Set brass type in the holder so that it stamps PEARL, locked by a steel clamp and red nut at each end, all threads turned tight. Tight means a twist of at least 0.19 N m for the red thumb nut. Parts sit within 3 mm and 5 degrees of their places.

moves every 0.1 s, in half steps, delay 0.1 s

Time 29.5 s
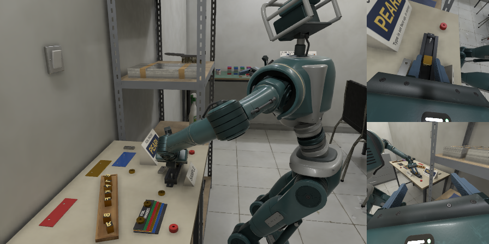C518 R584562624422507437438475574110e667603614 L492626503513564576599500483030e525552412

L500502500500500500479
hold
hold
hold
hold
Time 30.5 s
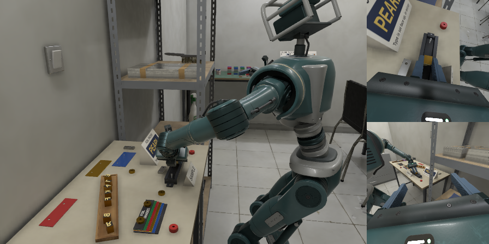C518 R584562624422507437438475574110e667603614 L492625503513569572599500483020e525551412

L502492507465500506500
L501496506464500507500
L499498504464498507500
L499498504464498507500
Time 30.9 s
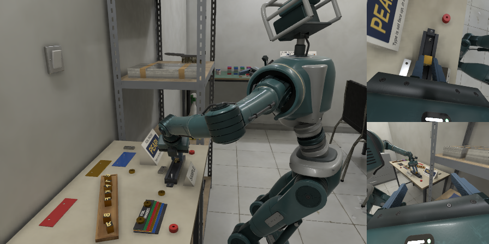C518 R584562624422507437438475574110e667603614 L493623505510585552598500482020e523556413

L499500504465498506500
L499500504464498507500
L502500504464500507500
L502500504465500506500
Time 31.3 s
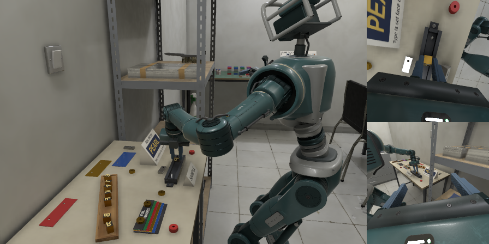C518 R584562624422507437438475574110e667603614 L492623506504596527599500483020e518567421

L501502506465500506500
L501502506462500506500
L502502504462500506500
L502502504465500506500e470512563
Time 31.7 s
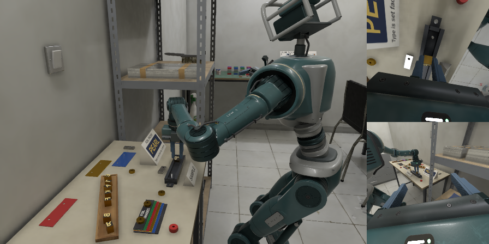C518 R584562624422507437438475574110e667603614 L492623507500600500599500483020e510576435

L502502507465500506500e469498562
L502502507464500507500e469492565
L502504507464500507500e470480563
L502504507465500506500e468460564
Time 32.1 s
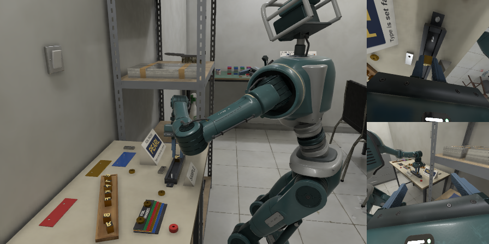C518 R584562624422507437438475574110e668603614 L493623509495596472599500483020e503577449

L502504504466500504500e468448564
L500504503468498505500e473448563
L500502503476498504500e483460550
L502502501485500503500
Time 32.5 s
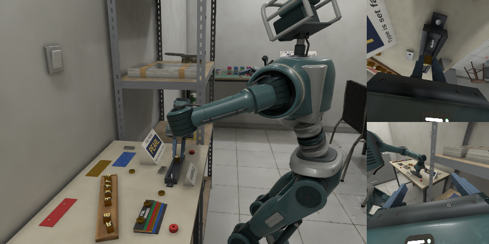C518 R584562624422507437438475574110e667603614 L493624510491585448599500483020e497567463

Le497492513
hold
hold
hold
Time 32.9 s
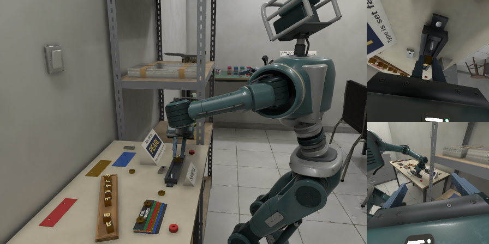C518 R584562624422507437438475574110e667603614 L493624510490581442599501483020e495564468

L500502500
L497504500498502499500e498492506
L497508500e497486508
L499508502e498488503
L500508500e499494502
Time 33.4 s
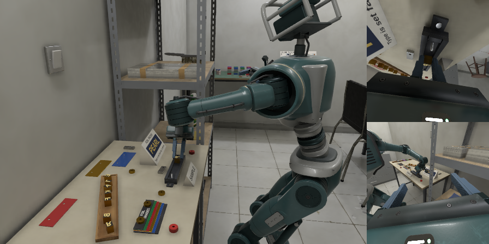C518 R584562624422507437438475574110e668603614 L493626510490581442598500482020e495563468

L500508500e499494502
Le499494502
hold
hold
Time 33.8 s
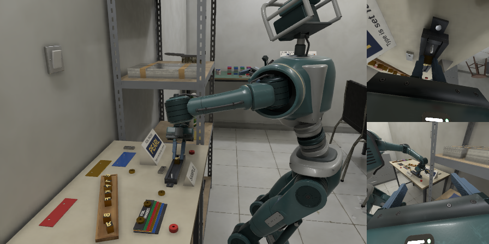C518 R584562624422507437438475574110e667603614 L493626510490581442598500482020e495561469

L500504500500500500512
hold
L503504500
L506504499501500498500
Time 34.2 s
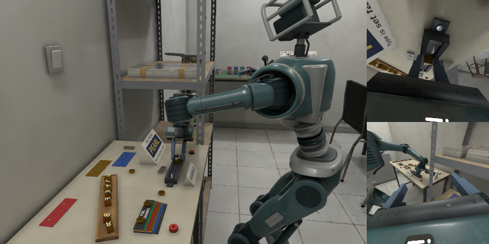C518 R584562624422507437438475574110e667603614 L492626510490581442598500482031e495561469

L504490498e498488499
L501464498e494456501
L483444492504502498500e494430488
Re500500500 L457440477508504496500e499422466
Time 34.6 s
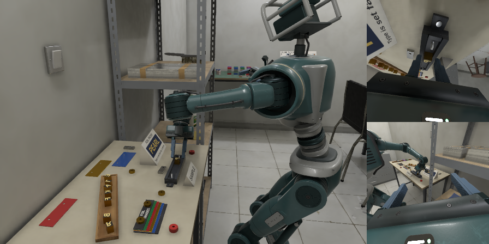C518 R584562624422507437438475574110e667603614 L492623510490581442598500482032e494557469

L432456464515504494500e506430447
L417482457523506490500e513460429
L409498454527510491500
L409504454529510492500
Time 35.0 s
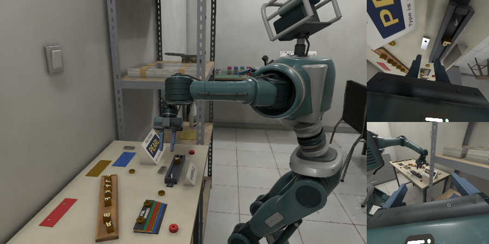C518 R584562624422507437438475574110e667603614 L479614503492587452598497479032e496543458

L408502455530510491500
L408502455529510492500
L408502455529510492500
L409502457531510494500
